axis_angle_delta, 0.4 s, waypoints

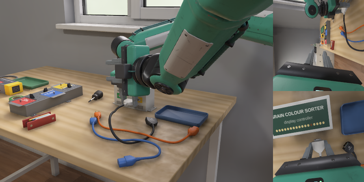R 544 -574 48, -10 -13 -99, -83 57 0, 39. L 596 -300 234, 59 -79 -17, -1 21 -98, 30. Camera 572 367 392, -6 -95 -30, -100 6 0

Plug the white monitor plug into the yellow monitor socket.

right position: -0.3 -0.3 -0.2; rotation: -0.39 -0.07 -0.92 1.1; gripper: 0.0
left position: 0.0 0.0 0.0
